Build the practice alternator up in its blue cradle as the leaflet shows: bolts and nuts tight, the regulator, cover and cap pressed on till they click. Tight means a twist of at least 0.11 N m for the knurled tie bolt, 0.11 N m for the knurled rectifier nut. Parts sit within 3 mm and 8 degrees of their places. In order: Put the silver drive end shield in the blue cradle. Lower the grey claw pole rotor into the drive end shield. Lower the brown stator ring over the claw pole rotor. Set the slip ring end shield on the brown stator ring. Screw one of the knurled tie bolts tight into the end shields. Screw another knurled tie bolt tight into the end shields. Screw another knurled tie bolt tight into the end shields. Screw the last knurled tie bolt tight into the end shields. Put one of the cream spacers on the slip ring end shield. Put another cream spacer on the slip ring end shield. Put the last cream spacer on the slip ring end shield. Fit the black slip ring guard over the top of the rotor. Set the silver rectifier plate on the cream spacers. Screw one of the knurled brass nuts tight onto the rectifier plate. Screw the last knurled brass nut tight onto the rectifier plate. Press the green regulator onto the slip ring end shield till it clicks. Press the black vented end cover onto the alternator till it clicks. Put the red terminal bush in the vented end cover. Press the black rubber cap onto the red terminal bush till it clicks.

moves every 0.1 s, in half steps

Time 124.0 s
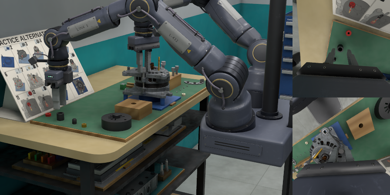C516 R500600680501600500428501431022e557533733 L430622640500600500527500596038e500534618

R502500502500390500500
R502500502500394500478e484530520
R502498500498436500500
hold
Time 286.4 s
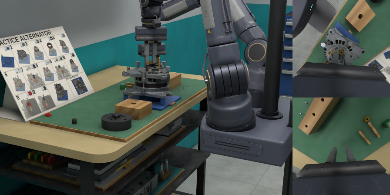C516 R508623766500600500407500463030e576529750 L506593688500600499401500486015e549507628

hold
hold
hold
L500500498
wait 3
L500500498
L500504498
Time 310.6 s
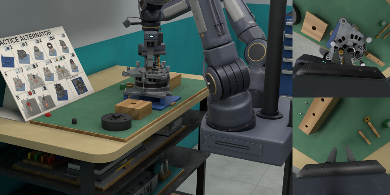C516 R508623766500600500407500463030e576529750 L505596688499600500510500600014e537509622

L502500498500612500500
L502500498500612500500
L502500498500612500500
L502500498500610500500
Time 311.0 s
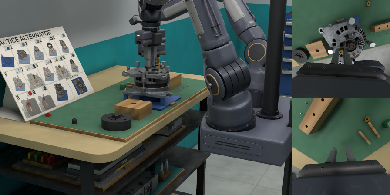C516 R508623766500600500407500463030e576529750 L505597688500600501581500559014e533510619

L502500498500608500500
L502500498500610500500
L502500498500612500500
L502500498500612500500
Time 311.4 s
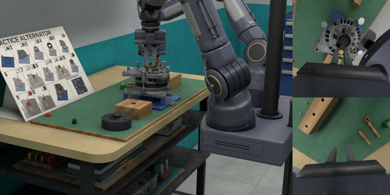C516 R508623766500600500407500463030e576529750 L506597688500600501598500482014e529511617

L502500498500610500500
L502500498500610500500
L500500498500612500500
L500500498500610500500
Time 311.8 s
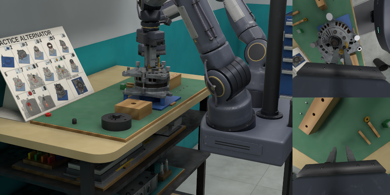C516 R508623766500600500407500463030e576529750 L506597688501600500553500415014e525513616

L500500498500610500500
L500500498500608502500
L502500498500612502500
L502500498500606500514
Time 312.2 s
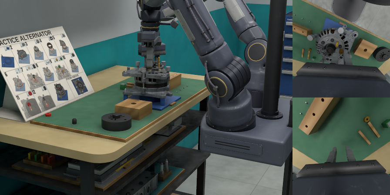C516 R508623766500600500407500463030e576529750 L505597688500600500473500404014e521516614

L502500498500566500506
L502500498500520500500
L502498498500462500500
L502498498500414500500
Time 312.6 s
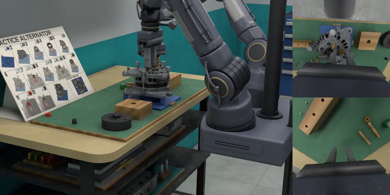C516 R508623766500600500407500463030e576529750 L505597688500600499457499410021e520516614

L502498500500392500500
L502498500500386500500
L502498498500386500500
L502498498500388502500
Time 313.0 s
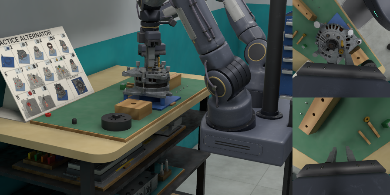C516 R508623766500600500407500463030e576529750 L505597688501600500537499407020e524514616

L502498498500388502500
L502498498500390500500
L500498498500388500500
L500498500500388500500
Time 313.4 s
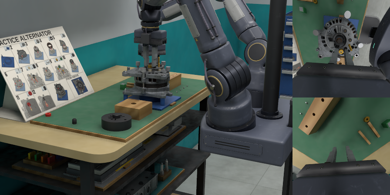C516 R508623766500600500407500463030e576529750 L505596688500600500594500465020e528512617

L502500500500390500500
L502500498500388500500
L502498498500388500500
L502498498500388500500
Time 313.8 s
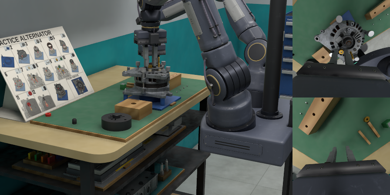C516 R508623766500600500407500463030e576529750 L505596688500600500589500546020e532510619

L500500498500390502500
L502500498500386500500
L502498498500386500500
L502498498500390500500
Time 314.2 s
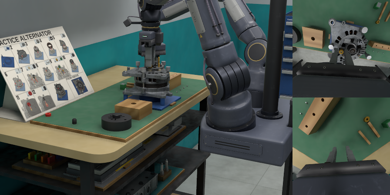C516 R508623766500600500407500463030e576529750 L505596688500600500526500597020e536509621

L502498498500390500500
L502500498500390500500
L502500498500388502500
L502498498500390502500
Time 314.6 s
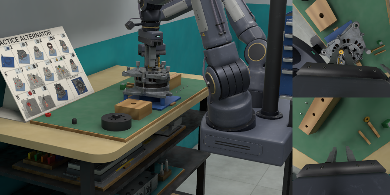C516 R508623766500600500407500463030e576529750 L505597688500600500446500584020e540508624

L502498498500388500500
L500498498500388500500
L500500498500388500500e527498523
L502500500500396502480
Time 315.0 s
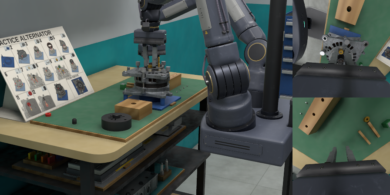C516 R508623766500600500407500463030e576529750 L505597688500600499401500516020e545507628

L502498500500438502500
L502498498500484500500
hold
hold
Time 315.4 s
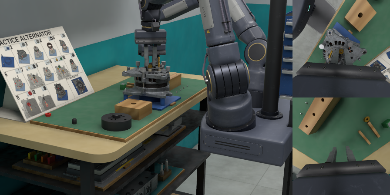C516 R508623766500600500407500463030e576529750 L506596688500600499401500490015e547507629

hold
hold
hold
L500500498502544500500
L500500498502590500500
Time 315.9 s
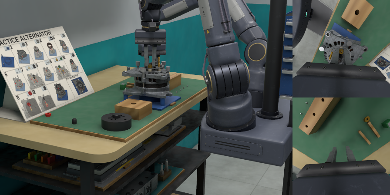C516 R508623766500600500407500463030e576529750 L506596688500600500401500512014e546507628

L500500498500606500500
L500500498500606500500
L500500498500608500500
L500500498500610500500
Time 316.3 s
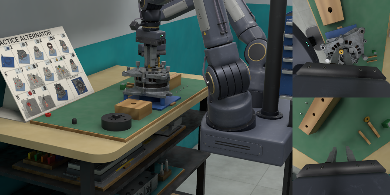C516 R508623766500600500407500463030e576529750 L506596688500600500439500579014e542508625

L500500498500610500500
L500500498500608500500
L500500498500608500500
L500500498500608500500
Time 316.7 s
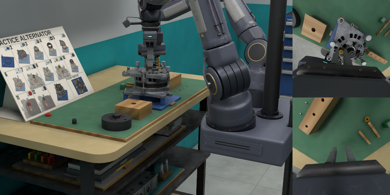C516 R508623766500600500407500463030e576529750 L505596688500600500515500599014e537509622

L500500498500606500500
L502500498500608500500
L502500498500606500500
L502500498500606500500
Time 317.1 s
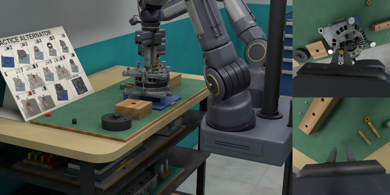C516 R508623766500600500407500463030e576529750 L505597688500600500581500559014e534510620

L502500498502608500500
L502500498502610500500
L502500498500608500500
L502500498500610500500
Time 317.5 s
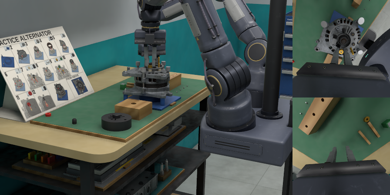C516 R508623766500600500407500463030e576529750 L506597688500600501598500482014e530511618

L502500498500608500500
L502500498500608500500
L502500498500608500500
L502498498500464500500
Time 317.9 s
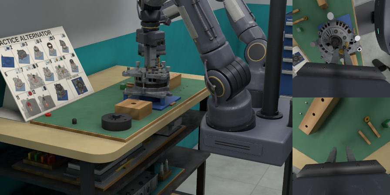C516 R508623766500600500407500463030e576529750 L505597688501600500564500423015e526513616

hold
hold
hold
hold
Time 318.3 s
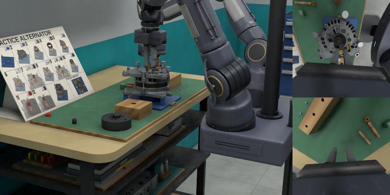C516 R508623766500600500407500463030e576529750 L505597688500600500587500450014e528512617

L502498498500546500500
L502498498500584500515
L502498498500568500506
L502498498500532500500
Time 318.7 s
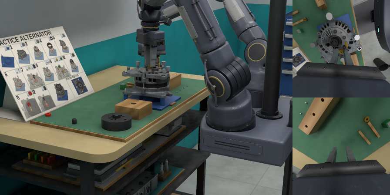C516 R508623766500600500407500463030e576529750 L505596688500600500560500420023e526513616

hold
hold
L502500500
hold
hold
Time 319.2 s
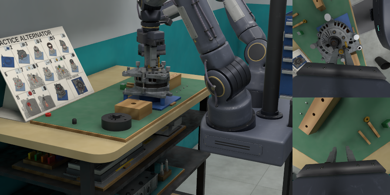C516 R508623766500600500407500463030e576529750 L506597688500600500558500418020e525513616

hold
R489494475 L499478490
R476490450 L491460477500500500540
R463486426 L477472444502498500540
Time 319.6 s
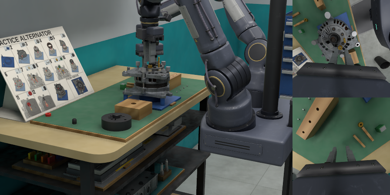C516 R504622759500600500407500463030e575529748 L504592685500600500558500418021e527512613

R457484412 L466498413500496500540
R455486409 L460518400500494500540
R460492420 L460528404500494500540
R473508445 L461536408500494500540
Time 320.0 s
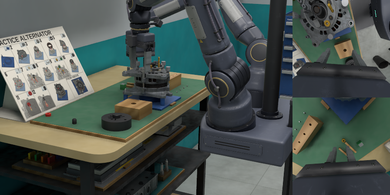C516 R495620741501600500407501463030e568529742 L495596664501600501561500421079e532511601

R486520469 L461542408500496500538
R497518488 L463544410498496500500
L463544410498496502500
L463544410500494502500
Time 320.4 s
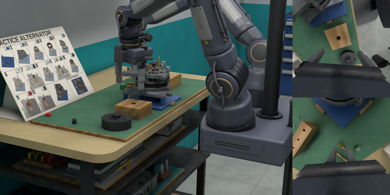C516 R494623739501600500407500463030e565530741 L487606644500600500564500423110e534511594

L463544408
L466540415498496500500
L469538423498496500500
L477528442
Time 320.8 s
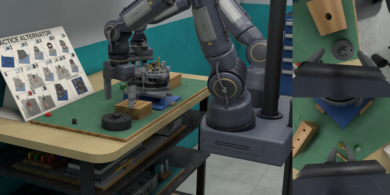C516 R494623739500600500407500463030e565530741 L480615627501600500566500425110e534512591

L483520460500498502500
L494508481
hold
hold
hold
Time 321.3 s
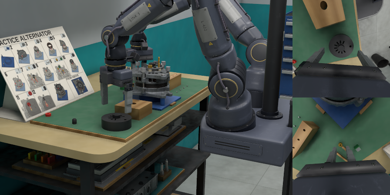C516 R494623739500600500407500463030e565530741 L478617623500600500567500425110e533512590

L502498500
hold
L502498502
hold
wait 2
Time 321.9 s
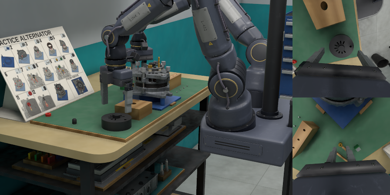C516 R494623739500600500407500463030e565530741 L478617623500600500567500425110e533512591

R506514499500490500500
R508530499500482500500
R508532499500484500500
R504526500
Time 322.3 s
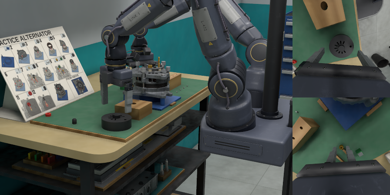C516 R495628739501600500411501454030e564532742 L478617623500600500567500425110e533512591

R502518500
R502516500500498500500
hold
hold
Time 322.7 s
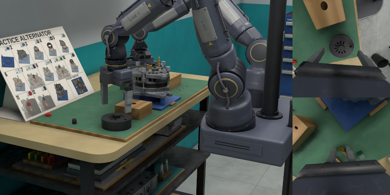C516 R495631739501600500412501453030e563533742 L478617623500600500567500425110e533512591

R502498500
R502498500500500502470
hold
hold
hold
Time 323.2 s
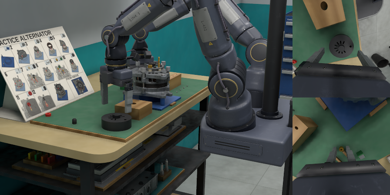C516 R495631739500600500412500453024e563533743 L478617623500600500567500425110e533512591

hold
hold
hold
hold
R508474501500500498500
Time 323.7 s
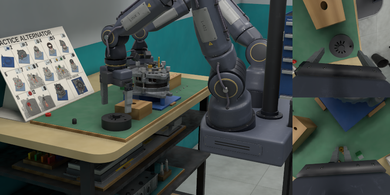C516 R495631738500600500412500453015e563533742 L478617623500600500567500425110e533512590

R511446495500496498500
R517422476500486500500
R525410455500476500500
R530406446500472500500
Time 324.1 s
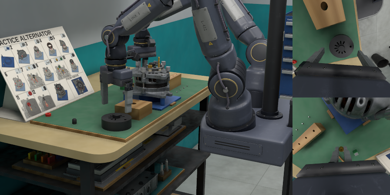C516 R498616733500600500417500445015e570526740 L478617623500600500567500425110e533512591

R532404444500472500500
R531408440500470500500
R535414435500466498500
R541434425500460498500
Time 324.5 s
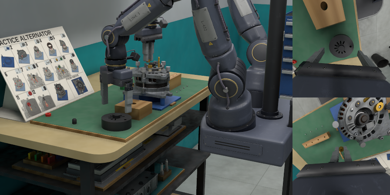C516 R505597720500600500432500427015e579518736 L478617623500600500567500425110e533512591

R546454416500456500500
R548472412500454500500
R545488418500458498500
R532508444500470498500
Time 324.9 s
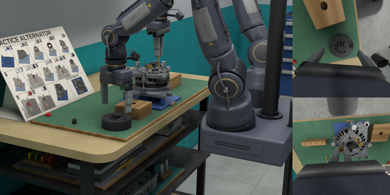C516 R514590702500600501459501409015e585514732 L478617623500600500567500425110e533512591

R519520470498484500500
R509516487498492500500
R504506498
R502500500
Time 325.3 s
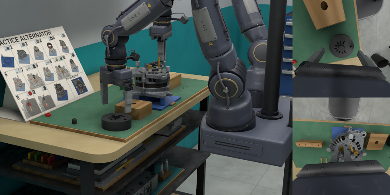C516 R516593698500600500467500406015e584514732 L478617623500600500567500425110e533512591

hold
hold
R502502500
R500506500
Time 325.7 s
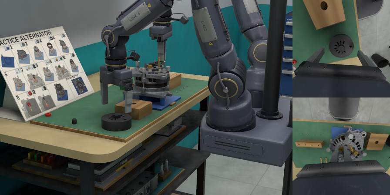C516 R516594698500600500467500406015e584514732 L478617623500600500567500425110e533512591

R500508500
hold
R504502502
R504504500
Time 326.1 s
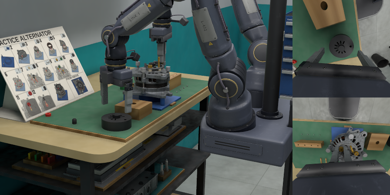C516 R516595698500600500467500406015e583515732 L478617623500600500567500425110e533512591

R502504500
R502504500
R502504502
R502506502
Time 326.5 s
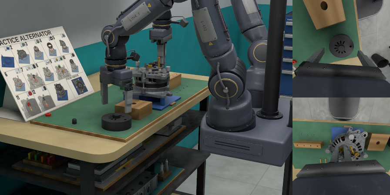C516 R516596698500600500467500406015e583515732 L478617623500600500567500425110e533512591

R502504500
R502498500
hold
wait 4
R502500502500546500500
